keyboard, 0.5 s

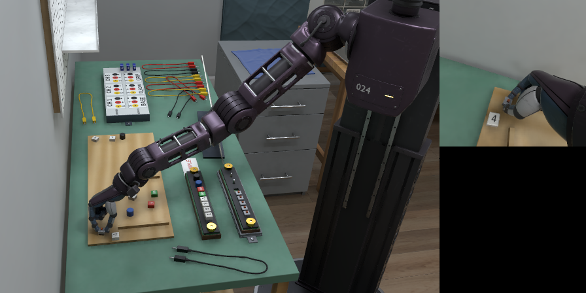R -237 871 938, -2 95 -31, -100 0 6, 5, tips 13 25 104, 13 48 105, 6 36 61, -8 34 55, -18 33 49. Base. Camera 896, 4 54 84, 100 -7 0

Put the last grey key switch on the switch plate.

> d31 r50 w15 q2 x5 thumb 0 2 -1 index 1 -2 -1 middle 0 0 -2 ring 0 0 -2 little 1 0 -2
